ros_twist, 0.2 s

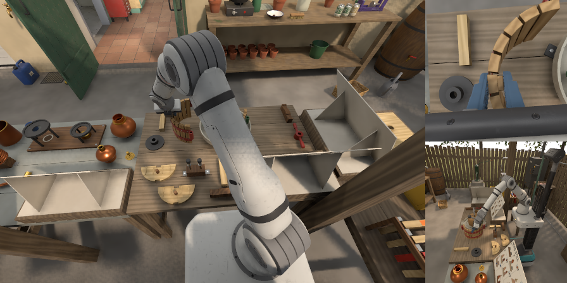R 659 292 182, 45 1 -89, 1 -100 0, 19. Base. Head -5 53. Camera -3 144 819, 60 -5 -80, -8 -100 0

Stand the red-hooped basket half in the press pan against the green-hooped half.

twist: {linear: {x: 0.219, y: -0.009, z: 0.042}, angular: {x: 0.01, y: -0.01, z: -0.14}}
gripper: {position: 0.000}
cmd_vel: {linear: {x: 0.000, y: 0.000}, angular: {z: 0.00}}
head: {pan: 0.00, tilt: 0.00}
